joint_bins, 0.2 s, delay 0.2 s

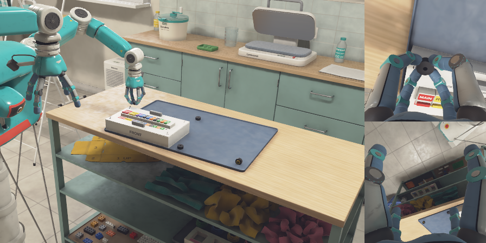R joints 129 58 -95 102 -51 87 155, 391 -150 367, 0 0 -100, 0 100 0, 126, tips 0 -73 123, 72 0 123, 0 72 123, -72 0 123. L joints 71 106 -97 100 -77 61 51, 337 589 88, 0 1 -100, 70 72 1, 19, tips 0 16 122, 16 0 122, 0 -16 122, -16 0 122. Torso joints 450. Base. Camera 969 -1023 756, -22 89 -40, 97 26 4

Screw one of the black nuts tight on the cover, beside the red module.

128 128 128 128 128 128 128 255 128 128 128 128 128 128 128 128 128 128 128 128 127 131 134 156 119 129 223 8 128 128 128 128 128 128 128 128 128 128 128 128 128 128 128 128
